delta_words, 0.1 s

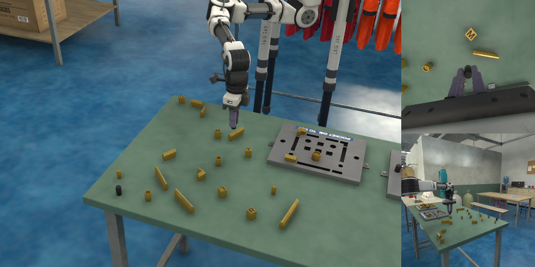R 117 831 1258, -1 100 0, 39 0 92, 16. Base. Camera 927, 1 57 82, 100 -1 0

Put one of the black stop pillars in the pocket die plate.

R right 69 near 1 tipright 1 close 16 B500500500
